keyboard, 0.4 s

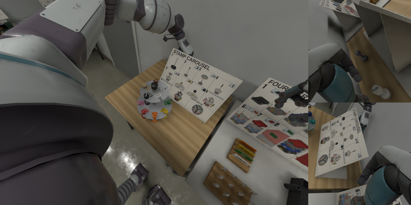R 454 306 167, 11 99 3, -27 0 96, 16, tips 21 33 153, 23 83 154, 9 55 93. L 228 495 689, 12 98 12, -71 0 70, 19, tips 22 -30 153, 22 -86 155, 9 -55 93. Base. Head 44 57. Camera 620, 0 84 54, 100 0 0

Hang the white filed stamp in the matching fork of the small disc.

L> a5 f24 s7
